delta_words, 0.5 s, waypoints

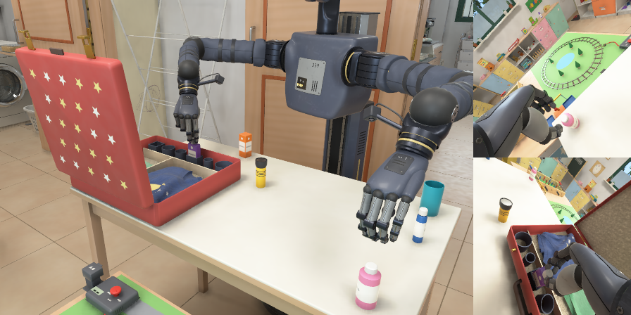R -140 418 1174, 0 100 0, 2 0 -100, 11, tips 14 32 124, 25 59 126, 5 58 125, -10 43 56, -22 42 51. L 245 371 577, 0 100 0, 75 0 66, 35, tips 15 -22 124, 21 -72 125, 4 -72 125, -13 -72 121, -28 -74 109. Base. Camera 533, 0 38 92, 100 0 0

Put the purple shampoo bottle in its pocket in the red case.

R down 13 close 11t502515495i498490496m500495497r500500500l501499501 L right 0t500500500i500499500m500500500l500501500 B500500500
